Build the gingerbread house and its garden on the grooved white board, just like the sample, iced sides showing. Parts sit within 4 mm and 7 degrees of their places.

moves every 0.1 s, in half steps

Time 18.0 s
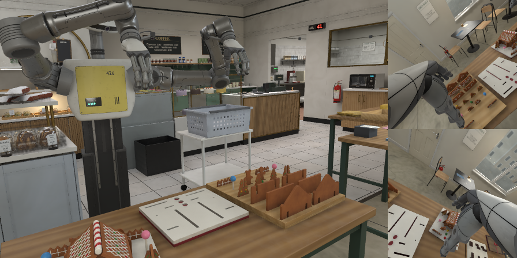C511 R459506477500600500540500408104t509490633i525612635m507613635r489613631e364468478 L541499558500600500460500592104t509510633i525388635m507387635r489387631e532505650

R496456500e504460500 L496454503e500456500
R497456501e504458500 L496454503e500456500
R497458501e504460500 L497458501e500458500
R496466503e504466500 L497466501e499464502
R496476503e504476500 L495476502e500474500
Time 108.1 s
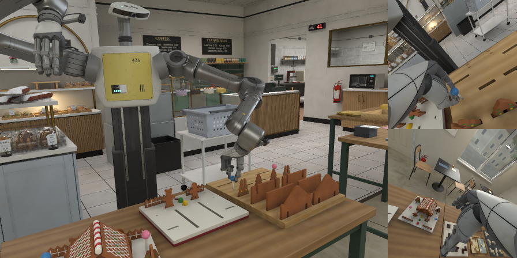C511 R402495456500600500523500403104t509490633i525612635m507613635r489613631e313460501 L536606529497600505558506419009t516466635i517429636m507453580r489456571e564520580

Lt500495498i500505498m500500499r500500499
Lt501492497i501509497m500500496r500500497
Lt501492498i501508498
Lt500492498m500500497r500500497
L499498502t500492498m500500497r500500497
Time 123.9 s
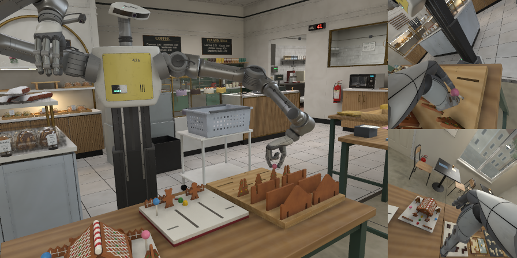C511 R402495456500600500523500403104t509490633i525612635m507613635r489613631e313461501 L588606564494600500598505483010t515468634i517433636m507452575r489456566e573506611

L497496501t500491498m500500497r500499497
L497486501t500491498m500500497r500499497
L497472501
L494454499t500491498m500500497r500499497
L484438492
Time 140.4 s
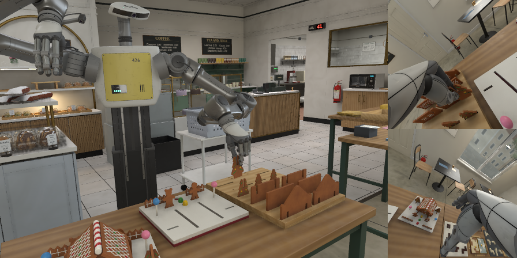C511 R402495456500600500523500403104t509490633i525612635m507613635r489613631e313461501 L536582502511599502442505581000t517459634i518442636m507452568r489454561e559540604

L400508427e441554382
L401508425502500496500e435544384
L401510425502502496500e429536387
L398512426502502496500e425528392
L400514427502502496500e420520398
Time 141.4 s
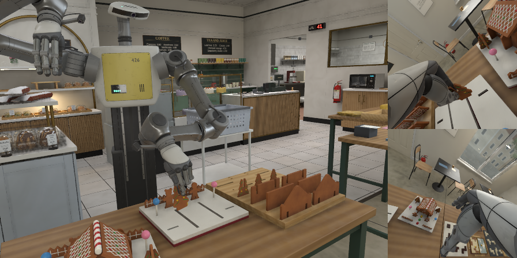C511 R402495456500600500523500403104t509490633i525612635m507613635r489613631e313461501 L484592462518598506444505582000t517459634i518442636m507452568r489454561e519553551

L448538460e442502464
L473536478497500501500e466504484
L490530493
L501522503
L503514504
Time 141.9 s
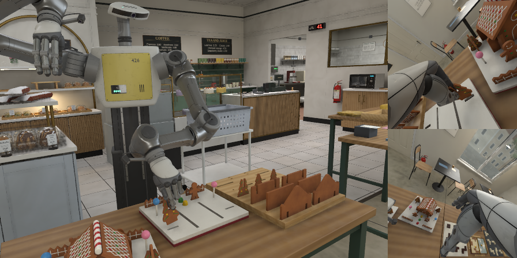C511 R402495456500600500523500403104t509490633i525612635m507613635r489613631e313461501 L478600458518598506444506582000t517459634i518442636m507452568r489454561e510554547

hold
hold
hold
hold
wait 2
L503498504
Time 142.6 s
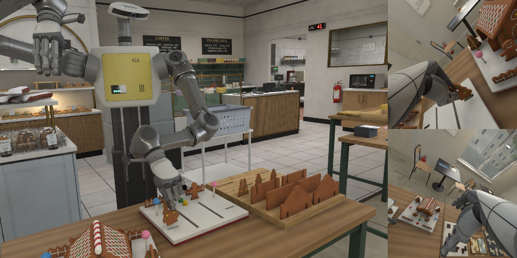C511 R402495456500600500523500403104t509490633i525612635m507613635r489613631e313461501 L478601458518598505444506582000t517459634i518442636m507452568r489454561e510554547

hold
L504498502
hold
hold
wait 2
Lt503490497i501509497m500499499r500499499
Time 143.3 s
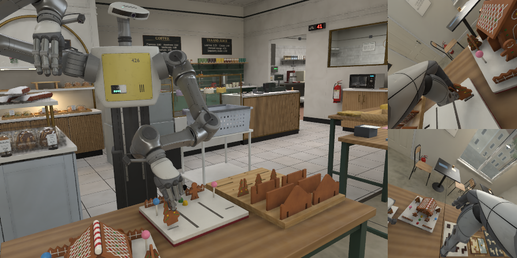C511 R402495456500600500523500403104t509490633i525612635m507613635r489613631e313461501 L479601458518598505444506582000t517459634i518442636m507452568r489454561e510554547

hold
hold
L501504503500496500500
L502510501500494500500
L502512501
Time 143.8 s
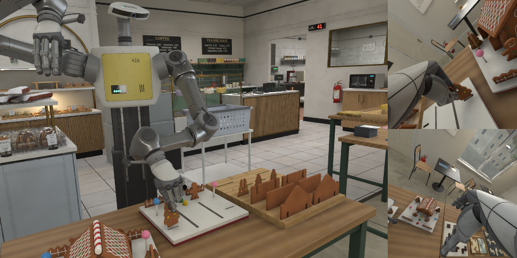C511 R402495456500600500523500403104t509490633i525612635m507613635r489613631e313461501 L479603457518598506442506581000t517459634i517442636m507451567r489453560e509555547

L501508503500498500500
L501506503
L501506503
L501506503
L499504502
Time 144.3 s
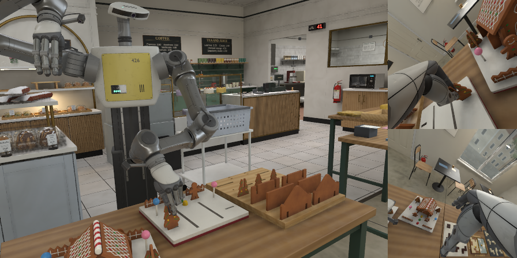C511 R402495456500600500523500403104t509490633i525612635m507613635r489613631e313461501 L479605457518598506441506581000t517459634i517442636m507451567r489453560e508555547

L503504504496500503500
L506506505494500508500
L512508508491500514500
L513510510490500517500
L511508510491500515500
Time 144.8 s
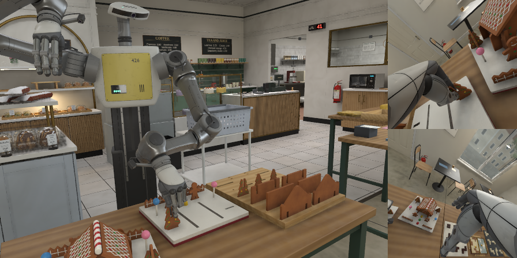C511 R402495456500600500523500403104t509490633i525612635m507613635r489613631e313461501 L480607458508600500441505580000t517459634i517442636m507451567r489453560e511558552

L511506510492500512500
L506502505494500508500
hold
hold
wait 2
Lt502493498i501507498
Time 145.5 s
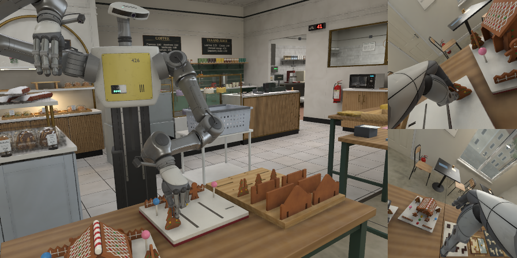C511 R402495456500600500523500403104t509490633i525612635m507613635r489613631e313461501 L481608459503600497440505580000t517459634i517441636m507451567r489453560e514559556

Lt501498499i501503499
Lt500501500i500499500
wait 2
Lt500501500i500499500
Lt499503500i499497500
Lt499507500i499491499m500501503r500501503
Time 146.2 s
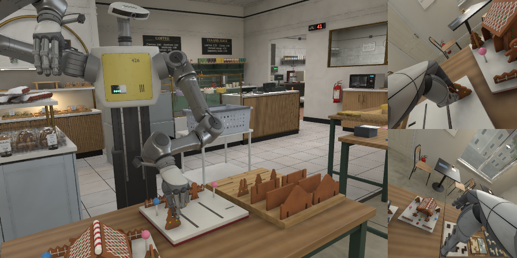C511 R402495456500600500523500403104t509490633i525612635m507613635r489613631e313461501 L481608459503600497440505580002t516462634i517438636m507451567r489453560e514559556

Li499492499m500501505r500503506
Lt499503500i499495500m500501508r500503507
Lm500500505r500502507
Lm500499504r500500505
L501496503m500500502
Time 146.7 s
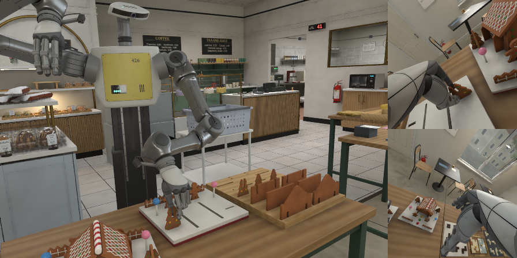C511 R402495456500600500523500403104t509490633i525612635m507613635r489613631e313461501 L481608459503600497440505580009t516467634i516432636m507452576r489457570e514559556

L501488503m500500502r500500502
L501476503m500500502e507488490
L498456504m500500502
L503440508m500500502
L527430528
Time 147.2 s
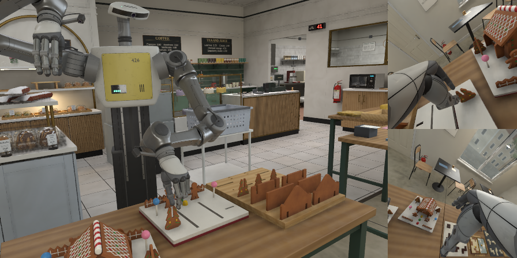C511 R402495456500600500523500403104t509490633i525612635m507613635r489613631e313461501 L481598460503600496440505580009t516467634i516432636m507452579r489457571e516557554

L556428550m500500502
L582442569e579486553
L595460580e587484569
L602474583e585484582
L602480583503502499500e581482591
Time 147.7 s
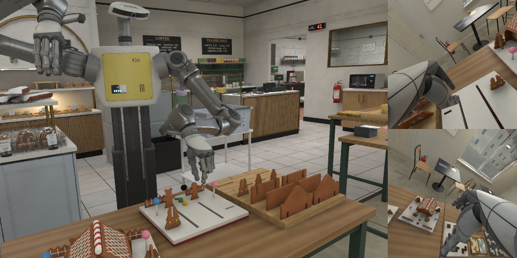C511 R402495456500600500523500403104t509490633i525612635m507613635r489613631e313461501 L504586479503600496440505580009t516467634i516432636m507452580r489457571e536554570

L602484583e579474596
L600488584500500500500e574468601
L600492584500500500500e568460605
L602492583e563452607
L602494583e556444608
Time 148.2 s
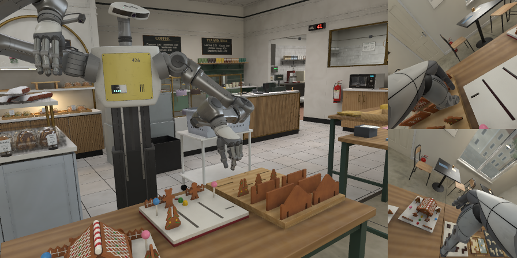C511 R402495456500600500523500403104t509490633i525612635m507613635r489613631e313461501 L531583501503600496441505581009t516467634i516432636m507452580r489457571e555544599

L601498582e548438609
L601500582e540430607
L601502582e531424603
L599504582e524422600
L599508582498502499500e515422591
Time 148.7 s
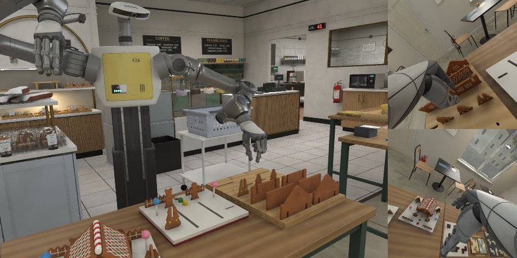C511 R402495456500600500523500403104t509490633i525612635m507613635r489613631e313461501 L558584522503600496442505581009t516467634i516432636m507452580r489457571e565525628

L598516579e507430580
L595522575
L580530564
L561536549
L536536528
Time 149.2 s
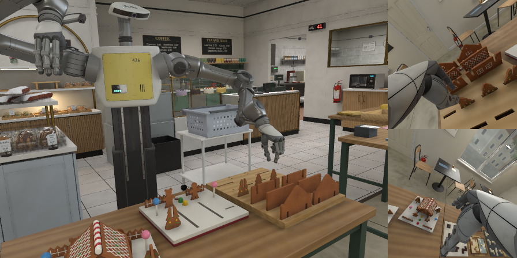C511 R402495457500600500523500403104t509490633i525612635m507613635r489613631e313461501 L579592539503600495442505581009t516467634i516432636m507452580r489457571e565512645

L514530513
L502522505
L499512502
hold
hold
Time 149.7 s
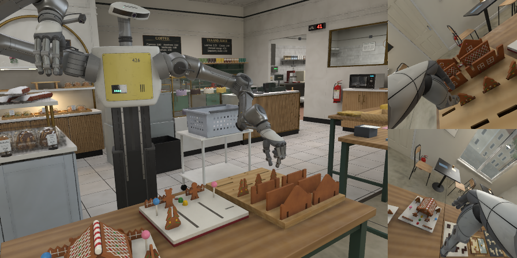C511 R402495456500600500523500403104t509490633i525612635m507613635r489613631e313461501 L581596539503600495442505581009t516467634i516432636m507452580r489457571e563516646

L497498501
hold
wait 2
L496496500
hold
L496496500
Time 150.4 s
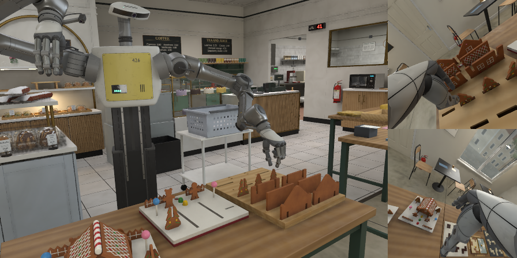C511 R402495456500600500523500403104t509490633i525612635m507613635r489613631e313461501 L580596539503600495442505581009t516467634i516432636m507452580r489457571e563517646

hold
hold
hold
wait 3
L496506503501498498500
L495516502
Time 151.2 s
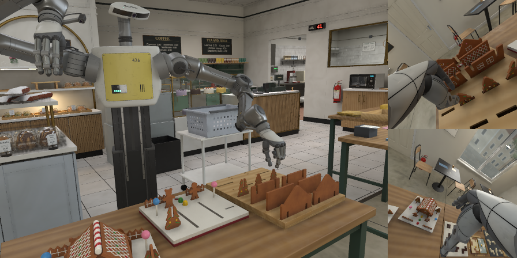C511 R402495456500600500523500403104t509490633i525612635m507613635r489613631e313461501 L580597539504600496441505581009t516467634i516432636m507452580r489457571e563517646

L496522500
L499524502
L499520502
L497512501t500498500i500504500
L499504502t501495500i501507500
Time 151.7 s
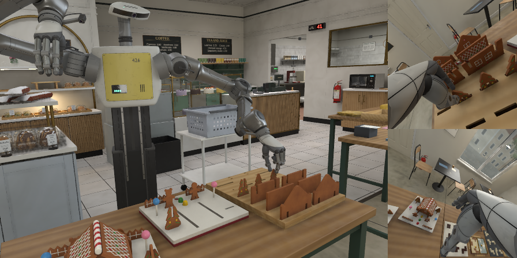C511 R402495456500600500523500403104t509490633i525612635m507613635r489613631e313461501 L580603539504600496441505581007t516466634i517434636m507452580r489457571e561523645

Lt501495500i501507500
Lt501495500i501507500
L497498501t501495500i501507499
Lt501495500
Lt500498499
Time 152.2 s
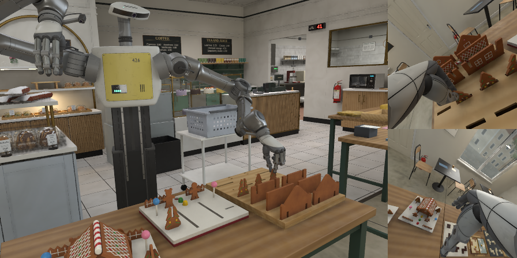C511 R402495456500600500523500403104t509490633i525612635m507613635r489613631e313461501 L580603539504600496441506581000t517460635i518441636m507452580r489457571e561523645

Lt500494497i501508497m500501498r500499498
Lt501493497i502509497m500500496r500500497
Lt501492498r500500497
Lt501492498m500500497r500500497
Lt501492498m500500497r500500497
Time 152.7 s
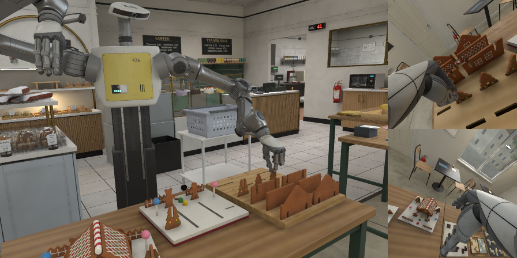C511 R402495456500600500523500403104t509490633i525612635m507613635r489613631e313461501 L580603539504600496441506581000t517460634i519442636m507453576r489456567e561523645

Lt501492498m500500497r500500497
L497496501t501492498m500500497r500499497
L497486501t501493498m500500497r500499497
L499474502
L499456502m500499497r500499498e518458495
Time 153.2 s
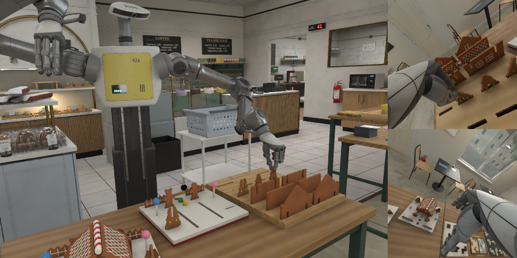C511 R402495456500600500523500403104t509490633i525612635m507613635r489613631e313461501 L580600539504600496441506581000t517460634i519442636m507452571r489455563e562521645

L494440499
L481418489502502501500
L462406473502506501500
L440410454501516498500
L420424440500526500500
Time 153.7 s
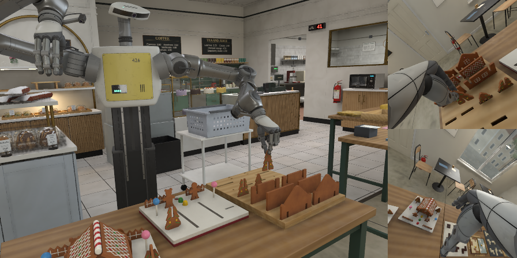C511 R402495456500600500523500403104t509490633i525612635m507613635r489613631e313461501 L571579532504600496448506585000t517460634i519442636m507452569r489455562e568506642

L410438433500536500500
L407446430500544500500
L406454427499550502500
L402460426499554502500
L401466425499554502500
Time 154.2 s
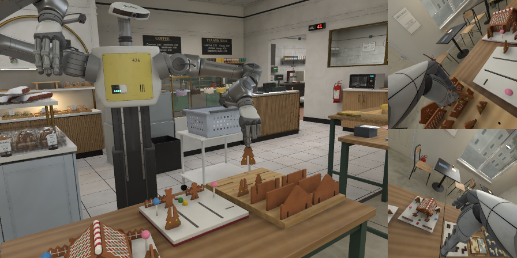C511 R402495456500600500523500403104t509490633i525612635m507613635r489613631e313461501 L546567512502600495488505599000t517460634i519442636m507452569r489455562e572503625

L399472424499552502500
L400476422499552502500
L398480421499554502500
L398484421499554502500t502492498i500508498
L399490419499554502500
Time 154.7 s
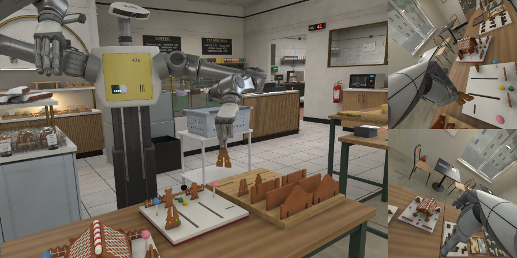C511 R402495456500600500523500403104t509490633i525612635m507613635r489613631e313461501 L520562491500600496535504593000t517460634i518442636m507452569r489455562e572509598

L397496419499552502500
L396500420499552502500
L398506421499552502500
L400514422499548502500
L401524425499540502500
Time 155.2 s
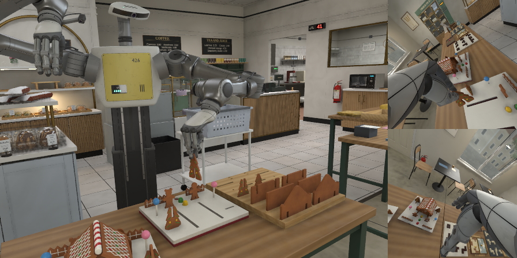C511 R402495456500600500523500403104t509490633i525612635m507613635r489613631e313461501 L494565469497600497573504568000t517460635i518443636m507452569r489455562e561514566

L405532429499532502500
L423540442497520501500
L444544460497510501500
L470540479498504499500
L488532492
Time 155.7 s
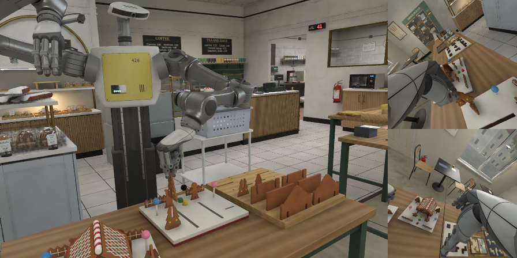C511 R402495456500600500523500403104t509490633i525612635m507613635r489613631e313461501 L478575457496600498582504557000t517460635i518443636m507452569r489455562e546521548

L498522499
L501514503
hold
hold
hold
hold
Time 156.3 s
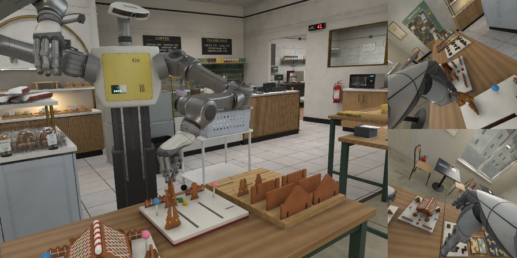C511 R402495456500600500523500403104t509490633i525612635m507613635r489613631e313461501 L478578457496600497582505557000t517460635i518443636m507452569r489455562e545523548

hold
L502500505
hold
hold
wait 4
L503504499499498506500
